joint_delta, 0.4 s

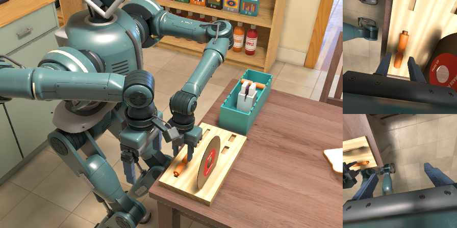R joints -15 124 24 107 -57 86 -153, 388 -357 299, 0 0 -100, 0 -100 0, 110. L joints 95 -3 -106 91 -86 74 1, 364 -95 78, 0 -1 -100, 100 -3 0, 40. Torso joints 321. Base. Camera 728 -871 929, -36 69 -62, 89 46 -1

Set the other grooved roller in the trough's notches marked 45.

L469493474483473476502491
